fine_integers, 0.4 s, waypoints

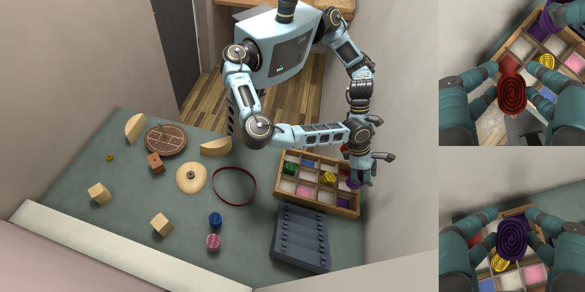R 604 -28 1051, 52 20 -83, 36 -93 0, 31, tips 19 -24 131, 19 23 131, -19 23 131, -19 -24 131. L 493 70 1054, 50 -12 -86, -22 -98 0, 31, tips 19 24 131, 19 -23 131, -19 -24 131, -19 24 131. Base. Camera 611 -644 1769, -49 30 -82, 56 83 -3
60420,-2796,105123,-28597,-5361,-8717,3063,1856,-2363,13092,1857,2319,13067,-1857,2349,13065,-1857,-2359,13102,49328,7013,105440,29531,-3225,8098,3092,1878,2385,13073,1857,-2326,13084,-1857,-2350,13102,-1857,2357,13098,0,0,0

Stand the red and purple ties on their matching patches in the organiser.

63688,-4265,98227,-28779,-4875,-8751,3112,1856,-2410,13042,1857,2352,13074,-1857,2075,13079,-1857,-2114,13039,54579,7437,99399,30642,3830,8885,3139,1878,2403,13077,1857,-2400,13101,-1857,-2151,13001,-1857,2029,13024,0,-5,-2
